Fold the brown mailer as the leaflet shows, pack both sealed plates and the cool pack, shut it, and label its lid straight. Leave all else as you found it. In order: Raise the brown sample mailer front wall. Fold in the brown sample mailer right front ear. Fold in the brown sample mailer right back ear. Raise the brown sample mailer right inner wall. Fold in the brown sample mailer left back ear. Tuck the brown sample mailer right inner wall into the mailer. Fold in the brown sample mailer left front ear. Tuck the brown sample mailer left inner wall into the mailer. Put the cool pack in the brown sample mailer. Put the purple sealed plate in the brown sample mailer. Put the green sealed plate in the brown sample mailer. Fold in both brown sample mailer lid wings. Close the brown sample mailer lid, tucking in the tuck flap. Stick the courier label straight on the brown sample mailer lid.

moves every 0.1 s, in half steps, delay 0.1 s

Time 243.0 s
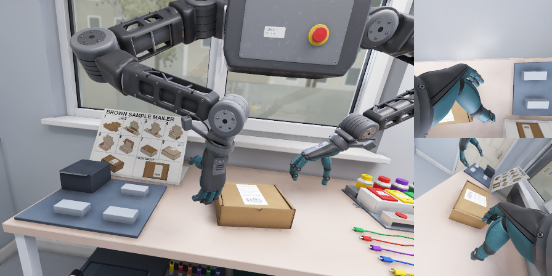C516 R598570394500600500402500521080t515500625i521594625m504595625r488595622e694470396 L498563362462557573473418550080t515501624i521406625m504406626r488405622e434489372

R511502504
hold
hold
hold
hold
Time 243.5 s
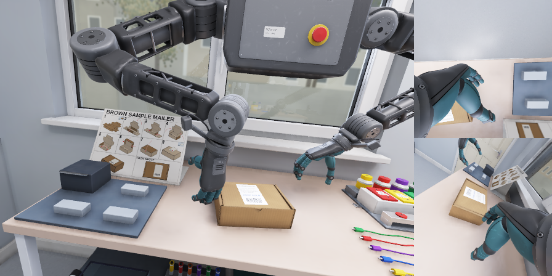C516 R601570395500600500403500522080t515500625i521594625m504595625r488595622e695465395 L498563362462557573474418550080t515501624i521406625m504406626r488405622e434489372

hold
hold
hold
hold
hold
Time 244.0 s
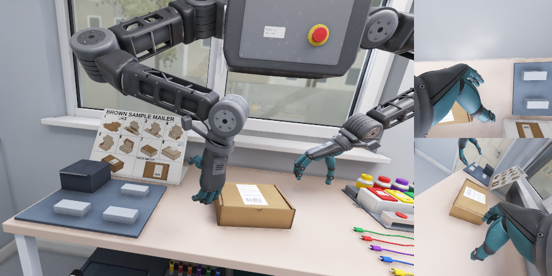C516 R601570395500600500403500522080t515500625i521594625m504595625r488595622e695465395 L498563362462557573473418550080t515501624i521406625m504406626r488405622e434489372

done
